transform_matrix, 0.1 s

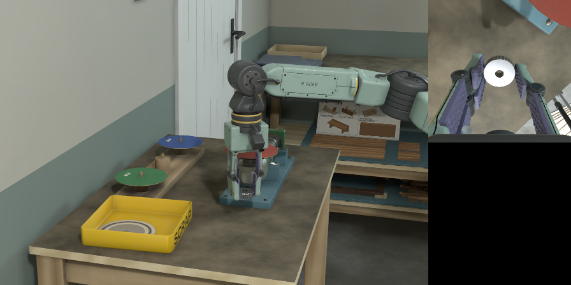R 806 15 75, -1 0 -100, -76 -65 1, 38. Base. Camera 291 1323 604, 39 -87 -29, -91 -41 1
matrix: 0.653 -0.757 -0.006 0.806 -0.757 -0.653 -0.001 0.015 -0.003 0.005 -1.000 0.075; gripper: 0.038
base: 0.000 0.000 0.000

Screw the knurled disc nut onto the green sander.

matrix: 0.769 -0.639 -0.006 0.806 -0.639 -0.769 -0.002 0.013 -0.003 0.005 -1.000 0.113; gripper: 0.029
